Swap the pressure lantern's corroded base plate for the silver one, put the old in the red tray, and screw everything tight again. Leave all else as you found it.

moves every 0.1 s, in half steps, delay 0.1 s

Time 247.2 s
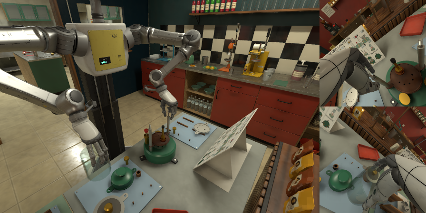C529 R431618364494600497574503433097t510498635i529609633m506613632r477605630e353509358 L512618435500600501426499567016t515472634i517427635m507453580r489457572e550524506

R439570484
R464580492 L500504503
R489584499e524560492 Lm499501501
R500570503e533550490 Lm499501502
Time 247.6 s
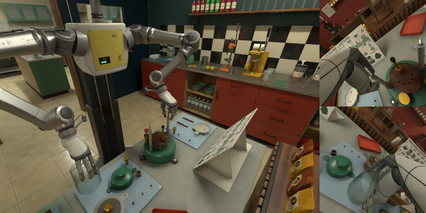C529 R420635361494600497574502433097t510498635i529609633m506613632r477605630e347518360 L512619435500600500426500567016t515472634i517427635m507453579r489457572e550525506

R501550502
R500530503
R498516504 Lm500500503
R500506503
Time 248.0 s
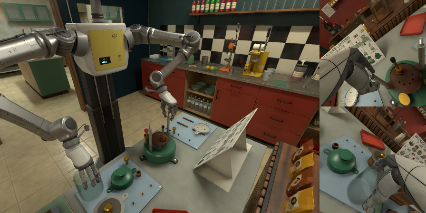C529 R420646361494600497574503433097t510498635i529609633m506613632r477605630e352527358 L512619435500600500426500567016t515472634i517427635m506454579r489457572e550525506

Lm500500503
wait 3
Lm500499503
R502496503
Lm500499504
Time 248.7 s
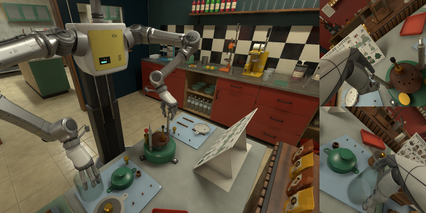C529 R420647361494600497574502433097t510498635i529609633m506613632r477605630e352528358 L512619435500600500426500567016t515472634i517427635m506453579r489457572e550525506

hold
hold
Rt501509502i499496501m500495501r501497500 L499506506t501497500i500503500m500500501
Rt500501500i500500501m500500501r500500501 Lt501496500i500504500
Rt500501500i500501500m500501500r500501500 L501506504t501496500i500505500
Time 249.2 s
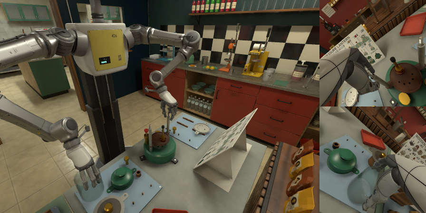C529 R421647361494600497574502433099t510496635i529609633m506613633r477605630e352529358 L512619435500600500426500567014t515471634i517428635m507453579r489457572e550525506

Rt500501500m500501499 Lt501496500i500505500m500500501
Ri500501499m500501498r500501500 Li500505500
Rt500499500m500501498r500501500 L498500504t500497500i500505500
R500496503t499495498i500505500m500505497r500505500 Lt500497500i500505500
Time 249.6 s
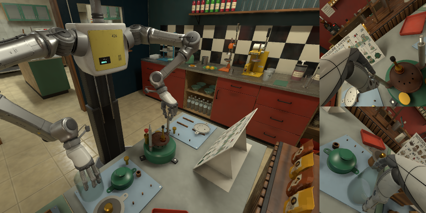C529 R421647361494600497574502433101t510496634i529611633m506615631r477607630e352528358 L513620435500600500426500567007t516466634i517434636m507453580r489457572e550526506

R500492503t498487495i498507500m501511495r505510500 Lt500497500
R500474503t498484492i497511496m501514492r506515496 Lt501496500i500500499
R501450504t498485493i497512493m501515491r508514493 Lt500495499i501507498r500500499
R505424506i498509494r506510493 Lt501489496i502514495m500500497r500500497
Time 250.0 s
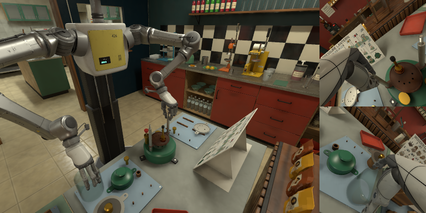C529 R421643361494600497574502433104t508482629i527620631m506627625r482620628e351527358 L512620435500600500426500567004t516464634i517435636m507453580r489457572e550526506

R515408509502500499500m500504497r505506496e485436504 Lt501484494i503520493e499502498
R536406518i499501499m500500501e502440499 Lt501485494i503518493m500500497r500500497
R555412528502500496500m500498502e522456496 L500494503t501485495m500500497r500500497
R563414532502500496500m500497502r501500500 L500476503t501485495m500500497r500500497
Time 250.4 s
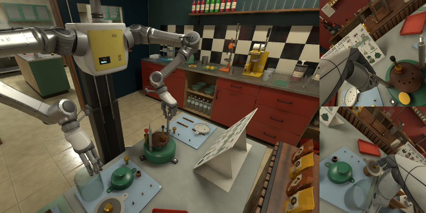C529 R427624364496600498574502433104t507476626i525627626m507634621r488628623e348514359 L513620435500600500426500567002t516463633i517437635m507452577r489456568e550526507

R562416531502500496500m500497502 L498454504t501485495m500500497r500500497e503464500
R562420531502500496500m500497502 L498434504t500490497i502512496m500500497r500499497e504446499
R555424528m500497503e524482494 L498420504t500494499i501508498m500500497r500499497e502434503
R543440523500498497500e529474495 L500412503t500494499m500500497r500499497e500428510
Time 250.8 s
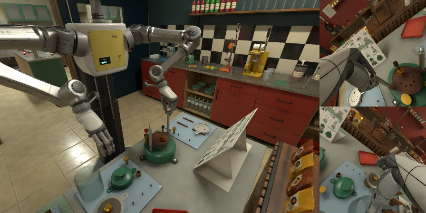C529 R442604370499600500574501433104t507476626i525627626m507630624r489628622e354506358 L512607435500600500426500567003t516464634i517437635m507452573r489456564e551515508

R528462516m500497502 L500412503t500493499m500500497r500499498e500428513
R515480509 L500412503t500493498m500500497
L498412501t500491497m500500497r500499499
L498410501t501489497i502510497r500499499e489428516
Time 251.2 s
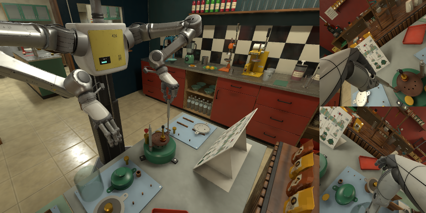C529 R446599372500600500575500433104t507476626i525627626m507627626r489628622e357502358 L512590435500600500426500567004t516465634i517437636m507452570r489455562e550503510

L499416506t500491497i501508497e489430519
L501450517t501490497i502510497m500499499r500499499
L504490528t501488497i502512496
L504510532499500498500t501490497i502510497e497486512
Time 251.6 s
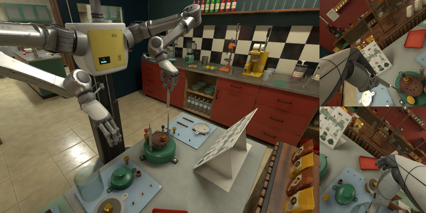C529 R445599372500600500575500433104t507476626i525627626m507627626r489628622e357502358 L512576437500600500426500567004t516464634i517437636m507451568r489453560e549490515

L502514532t501493498i501508497e463408478
L507532542t501493498e434368447
L511558557t501492498i501509497e448420446
L512576564t501489497i501510497e492506470
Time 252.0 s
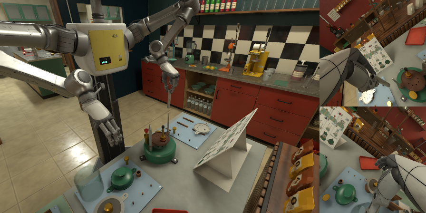C529 R446599372500600500575500433104t507476626i525627626m507627626r489628622e357502358 L514585447501600499426502567004t516465634i517437635m507451568r489453560e540472509

L513584566500500500500t501487496i501512496e537580509
L516586566t501491497i501509497e559628550
R505498506500500500500 L516588566t501492497e559642576
L512586564499500498500t501490497i502511496e546640586
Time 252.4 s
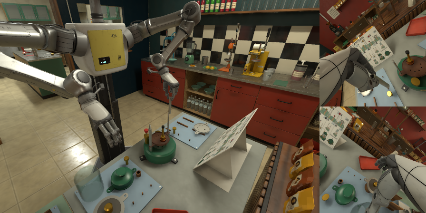C529 R446599372500600500575500433104t507476626i525627626m507627626r489628622e357502358 L517601459501600499426501567004t516464634i517437636m507451568r489453560e548488514

L508582562t501488497i502512496e530634595
L506582561t501486496i502513495e515628602
L509584561497500500500t502484495i503515495e499618604
L508590549496500498500t502483494i503516494e490614591
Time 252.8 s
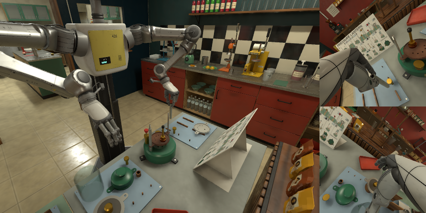C529 R446599372500600500575500433104t507476626i525627626m507627626r489628622e357502358 L519620472502600499426502567004t516464634i517438635m507451568r489453560e555517534

L507594532t502483494e481610570
L504584515t502484495e481588540
L501564504t502484495e486556511
L497542500t502484495e492532496
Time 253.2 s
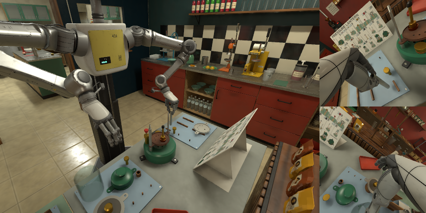C529 R446599373500600500575500433104t507476626i525627626m507627626r489628622e357502358 L521639478503600498426503567003t516463634i518438636m507451568r489453560e552540549

L497526500e497518492
L500512500t502485495e498510497
Lt501490497i501511496e499502498
Lt501494498i500507498
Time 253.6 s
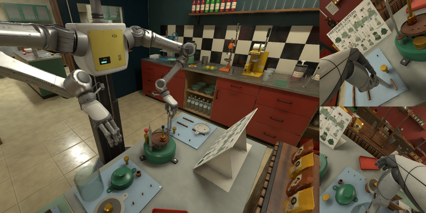C529 R446599372500600500575500433104t507476626i525627626m507627626r489628622e357502358 L520644478503600497426504567003t516463634i518438636m507451568r489453560e551545548

hold
Lt501493498m500501500
Lr500501501
hold
hold
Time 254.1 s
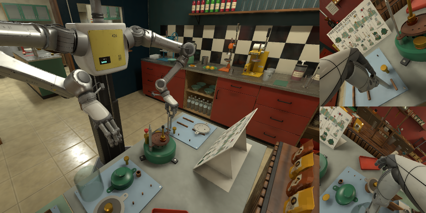C529 R446599372500600500575500433104t507476626i525627626m507627626r489628622e357502358 L521644478503600497426504567004t516464634i517437636m507452568r489454561e551545548

R498498501
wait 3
Ri499499501m500497501r500499500
Rt500503502i496495504m499476503r499488504
Rt501508505i494490507m498438487r498446499
Rt501512506i493487507m500431466r499425474
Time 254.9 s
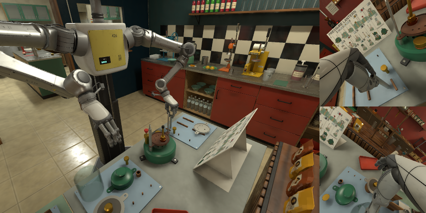C529 R446599372500600500575500433104t507477627i522625628m506612629r488620625e357502358 L521644478503600497426504567004t516464634i517437636m507452568r489454561e551545548

Rt501511505m502449455r501435449
Rm502479467r502468456
Ri499498501
Rm500499495r501499493
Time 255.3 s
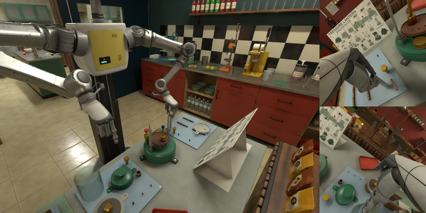C529 R446599372500600500575500433075t509489633i517613634m507548583r489544579e357502358 L521644478503600497426504567004t516464634i517437636m507452568r489454561e551545548

Rt501503501i500499500m500500498r500500494 L498500501t501494499i501507498m500500501
R510500513t501506501i500496501 Lt500497499i500503499
R526500528t501509501i500493501r500500497 L498498501t500500499i500499500m500500499
R550498545t502510500i500491501 Lt500501500m500500499
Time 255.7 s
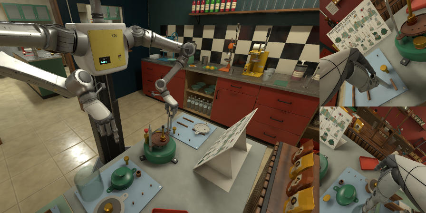C529 R448599374500600500575500433069t509494634i516610635m507547581r489543572e359503357 L520644478503600497426504567004t516465634i517437636m507452569r489454561e551545548

R573498562t502510500i500490501e611514483 L500498503i500499500
R590500577t502509500i500490500e640516488 L500498503t500501500i500499500
R599498586t502510500i500489500e651520500 Lt500502500i500498500
R600498590t502510500i500490500e655520514 L500482503t499505500i499494500m500500502r500501502
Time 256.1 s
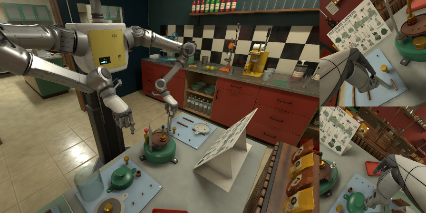C529 R465599388500600500574500433050t511506634i516596636m506547580r489544572e381506354 L520644478503600497426504567006t516466634i517435636m507452568r489454561e551545548

R598498588t502510500i500490500e650516528 L498460501t499507500i499492499r500502505
R582522573t502510500i500490500e624532530 L498438501500508500500t499505500m500501508r500502507
R556554553t502509500i500489500e591552526 L501424502500520500500t500502501m500501505r500501506
R529572528t501508500i500489500 L506434501500544500500i500499500m500501508r500500505
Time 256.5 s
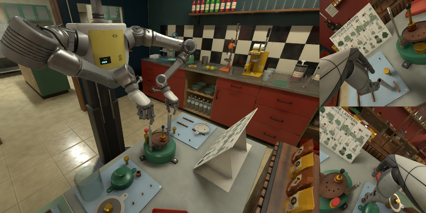C529 R485603405500600500574500433031t513519634i516584636m506547580r489544572e412511359 L521634478503600497429504570016t515472634i516427635m507453573r489456567e552539550

R506572508t501507500i500494500 L510458500501566502500t500499500m499500506r500500503e497424565
R494560499t501506500i500495499 L514470502503578500500
R494540499t500501500i500494499m500500499r500500499 L517472502500580500500
R496522498t500498500i500499500m500499500r500500499 L517472502500580503500
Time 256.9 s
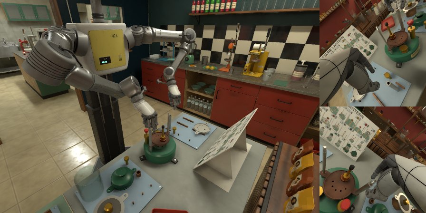C529 R487617407500600500575500433018t515527634i517575635m507547580r489544571e420524362 L524625478502600497472503596016t515472634i516426635m506453579r489456571e552523561

Rt500501500i499499500m500500501r500499500 L517474502501580502500m500500501
Rt500505499i500497499m500500501r501500500 L517474502501582502500
Rt501512498i501490498m500500498r500501498 L518474501502582503500
Rt501517496i502484496m500500497r500500497 L520472503503580500500e504500479
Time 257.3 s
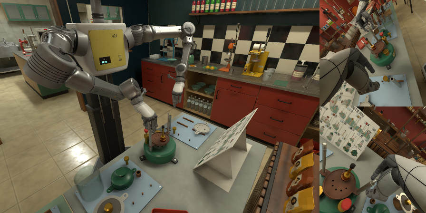C529 R487619407500600500575500433015t515529634i517572635m507547579r490543571e419527362 L527620479500600497532503595016t515472634i516426635m506454580r489456571e550513566

Rt499497501i499504501m500500499r499500500 L517474502503580500500e508506468
Rm500500503r500500502 L517476502503580500500e513502455
Rt498490502i498511502 L516472501503580500500e515498441
Rt499496501i499504501m500501504 L516472501503580500500e514496433
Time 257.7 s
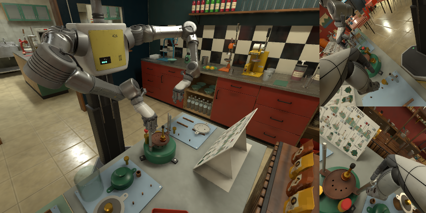C529 R487619407500600500575500433014t515529634i516572635m507547578r489544571e419527362 L532614479499600498581502559016t515472634i516426635m506454580r489456571e552512561

Rt500499500i500501500m500501504 L514474499503582500500e513496419
Rt500501500i500499500 L516476498504580499500
L517474499504580499500
Ri500499500 L516474501502582499500
